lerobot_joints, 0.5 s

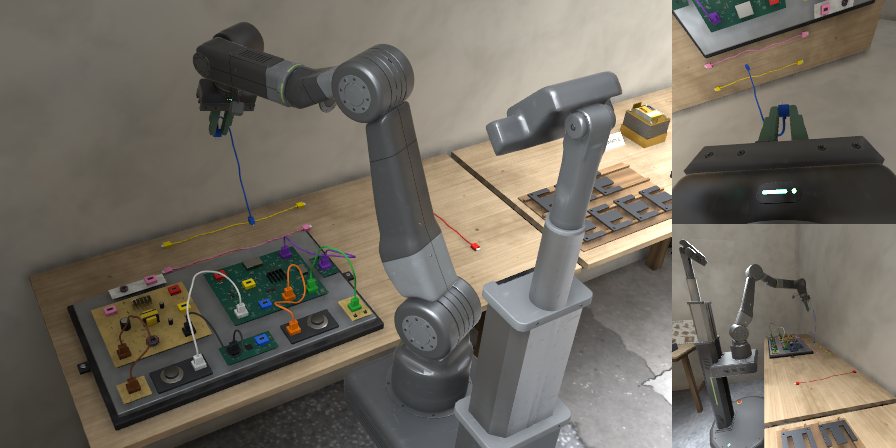R joints -23 29 64 -1 67 -147, 641 171 346, 33 12 -94, 14 97 18, 15. Torso joints 444. Base. Camera -741 671 1206, 69 -39 -61, -48 -88 2
{"j1.pos": -22.8, "j2.pos": 29.1, "j3.pos": 63.8, "j4.pos": -0.8, "j5.pos": 66.5, "j6.pos": -146.9, "grip.pos": 13, "t1.pos": 444.1, "forward.pos": 0.0, "left.pos": 0.0, "turn_left.pos": 0.0}

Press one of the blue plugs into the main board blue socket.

{"j1.pos": -33.3, "j2.pos": 33.0, "j3.pos": 67.0, "j4.pos": -14.2, "j5.pos": 68.1, "j6.pos": -144.9, "grip.pos": 0, "t1.pos": 444.1, "forward.pos": -0.1, "left.pos": 0.1, "turn_left.pos": 0.0}
